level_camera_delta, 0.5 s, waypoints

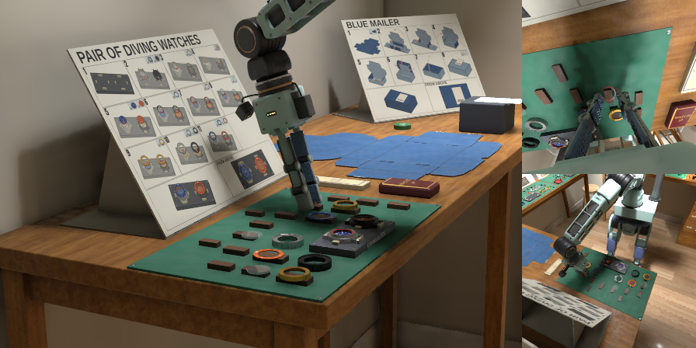R 72 375 1435, 27 96 -11, 39 0 92, 32. Base. Camera 399, 0 23 97, 100 2 0

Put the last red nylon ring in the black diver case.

R500501500500500500495 B500500500
